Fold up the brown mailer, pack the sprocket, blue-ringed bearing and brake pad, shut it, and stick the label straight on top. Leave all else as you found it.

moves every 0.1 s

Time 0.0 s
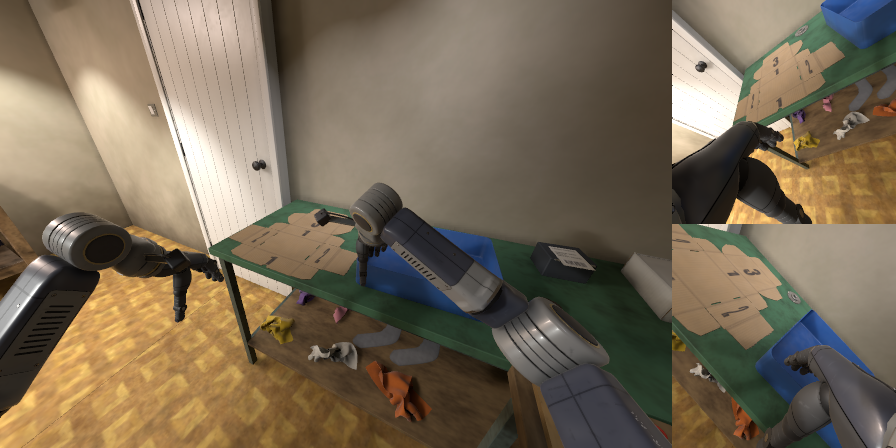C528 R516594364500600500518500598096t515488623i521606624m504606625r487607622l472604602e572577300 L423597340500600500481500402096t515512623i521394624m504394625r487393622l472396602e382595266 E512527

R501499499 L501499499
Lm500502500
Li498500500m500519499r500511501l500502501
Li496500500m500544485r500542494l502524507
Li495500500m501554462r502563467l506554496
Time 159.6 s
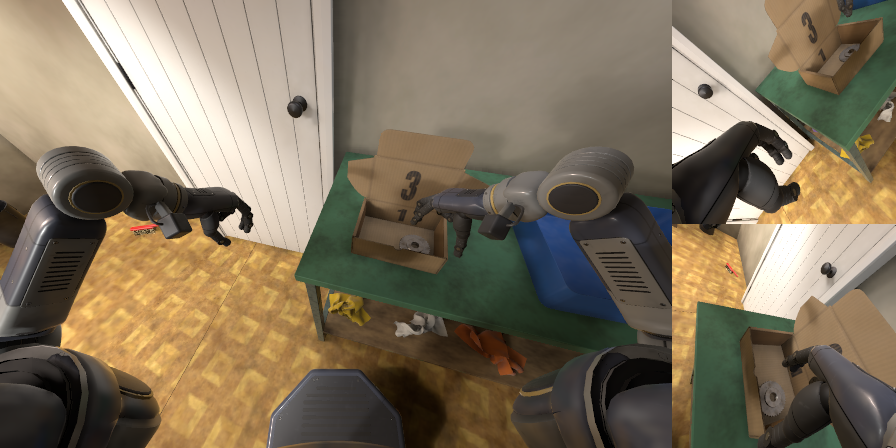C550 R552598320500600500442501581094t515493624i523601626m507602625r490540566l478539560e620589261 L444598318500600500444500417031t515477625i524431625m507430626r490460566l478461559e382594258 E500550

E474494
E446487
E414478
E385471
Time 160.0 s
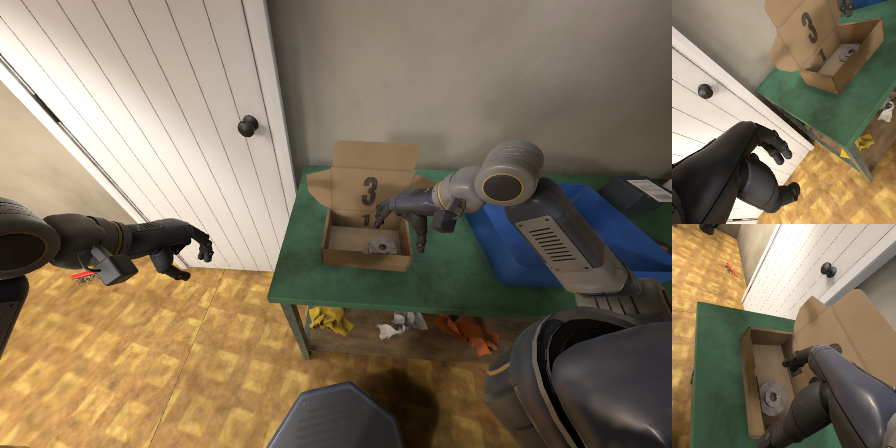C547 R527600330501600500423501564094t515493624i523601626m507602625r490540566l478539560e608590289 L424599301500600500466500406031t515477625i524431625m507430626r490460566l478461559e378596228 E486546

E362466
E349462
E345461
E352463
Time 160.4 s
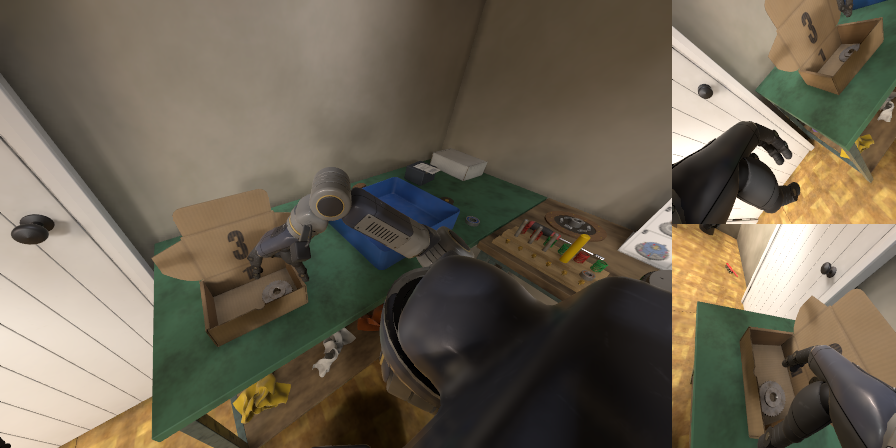C537 R459603324501600500400501505094t515493624i523601626m507602625r490540566l478539560e548594340 L394603239500600500530500405031t515477625i524431625m507430626r490460566l478461559e402600153 E448537

E368467
E392473
E424481
E457489
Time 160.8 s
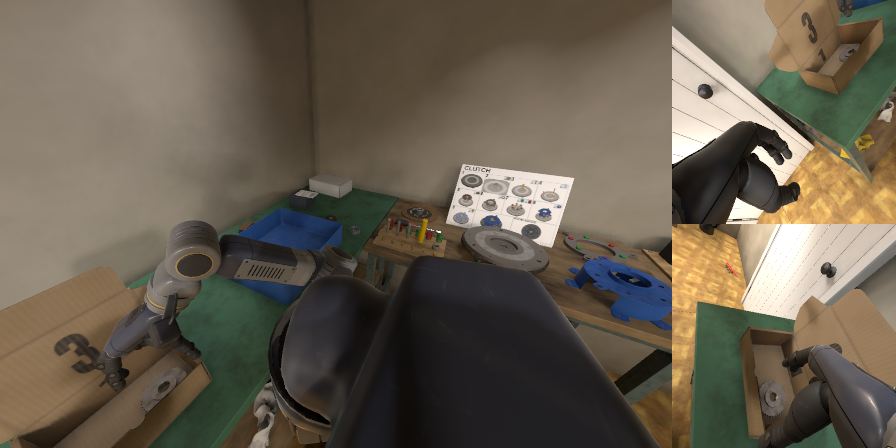C531 R420606296500600500408501460094t515493624i523601626m507602625r490541566l478539560e493597349 L399606191500600500569500427031t515477625i524431625m507430626r490460566l478461559e444603117 E422531

hold
hold
hold
hold
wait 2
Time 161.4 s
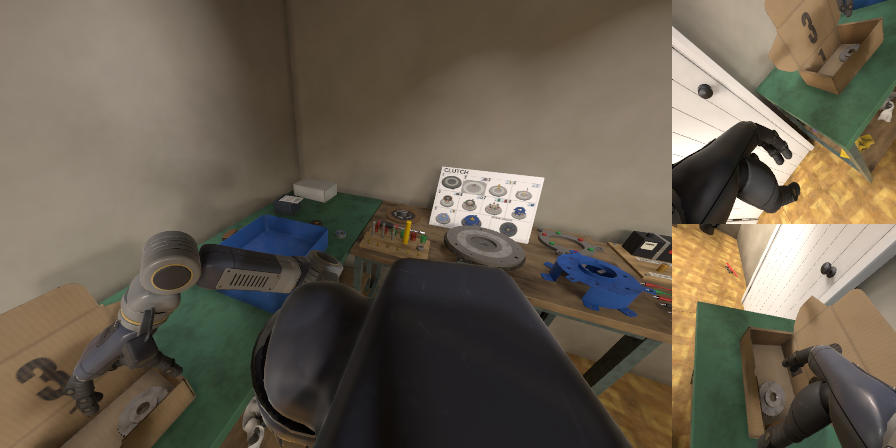C530 R418606293500600500410501457094t515493624i523601626m507602625r490540566l478539560e488597349 L401606187500600500572500430031t515477625i524431625m507430626r490460566l478461559e449603115 E420530

B500499501
B498495503
B496488507
B493481511
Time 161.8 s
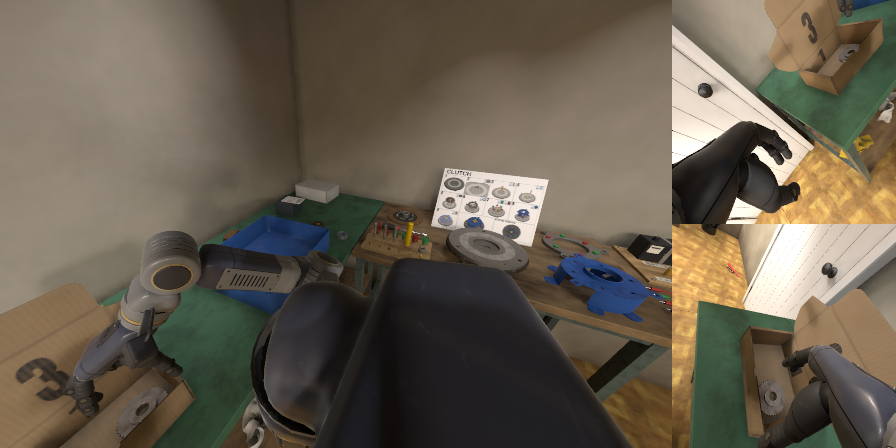C530 R418606293501600501410501457094t515493624i523601626m507602625r490540566l478539560e489597349 L401606187500600501572500430031t515477625i524431625m507430626r490460566l478461559e448603115 E420530

B490473515
B488466519
B486460523
B484455526
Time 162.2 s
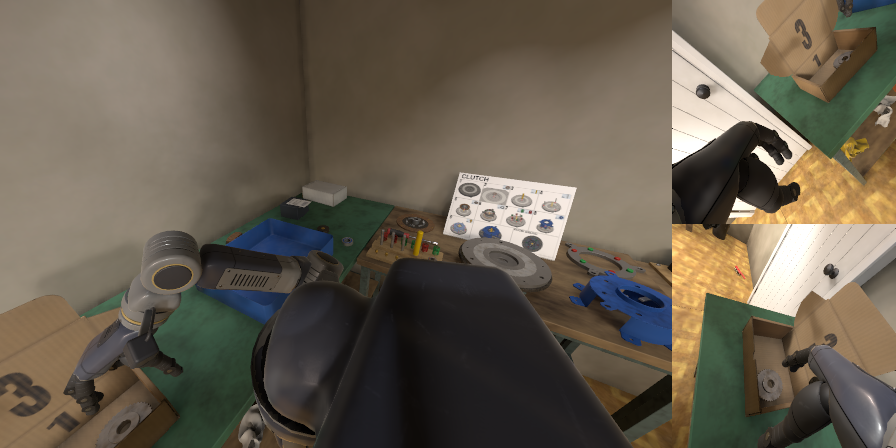C530 R418606293500600500410501457094t515493624i523601626m507602625r490541566l478539560e489597347 L401606187500600500572500430031t515477625i524431625m507430626r490460566l478461559e446603114 E420530

B482450529
B481445532
B480441534
B479438536
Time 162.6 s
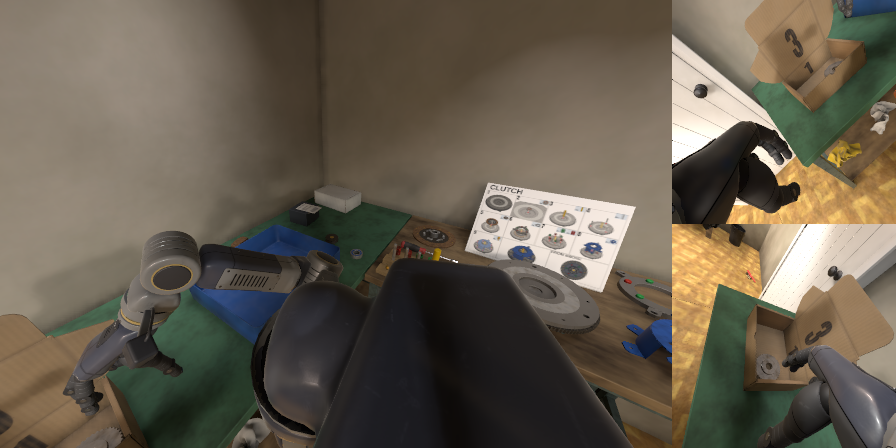C530 R418606293500600501410501457094t515493624i523601626m507602625r490541566l478539560e488597347 L401606187500600500572500430031t515477625i524431625m507430626r490460566l478461559e445603113 E420530

B479435537
B478434538
B478433539
B478433539
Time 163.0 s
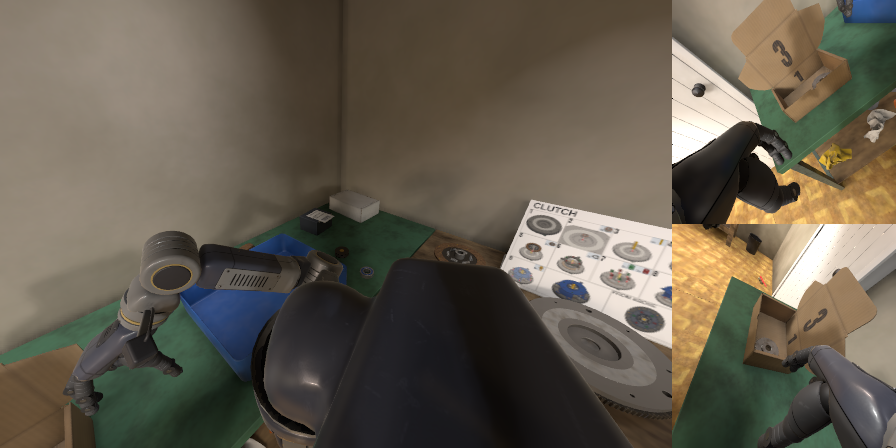C530 R418606293500600500410501457094t515493624i523601626m507602625r490541566l478539560e488597346 L400606187500600500572500430031t515477625i524431625m507430626r490460566l478461559e445603113 E420530

B478434538
B478437536
B479440535
B481443533
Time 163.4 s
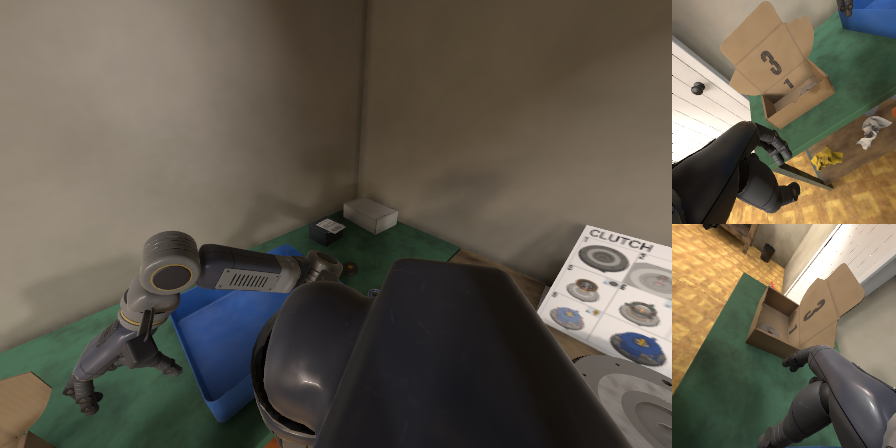C530 R417606293500600500410500457094t515493624i523601626m507602625r490540566l478539560e488597346 L400606187500600500572500430031t515477625i524431625m507430626r490460566l478461559e445603113 E420530

B482447531
B483451528
B485457525
B487463521
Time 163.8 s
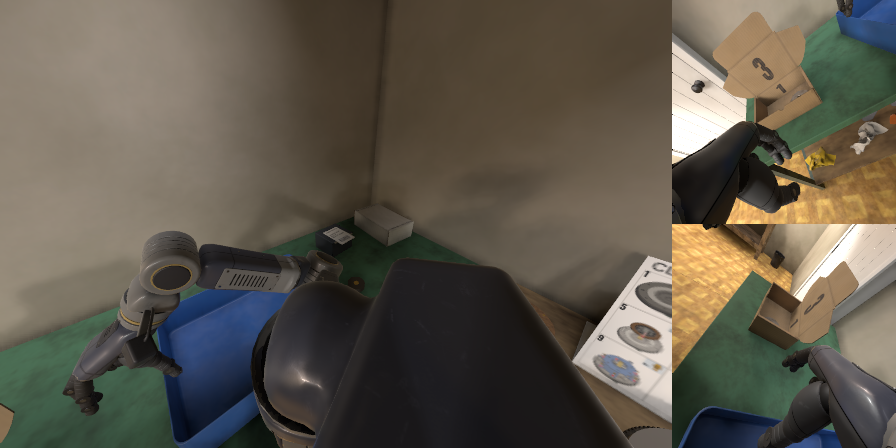C530 R417606293500600500410500457094t515493624i523601626m507602625r490540566l478539560e488597347 L400606187500600500572500430031t515477625i524431625m507430626r490460566l478461559e446603113 E420530

B490470517
B492477514
B494484510
B496491505
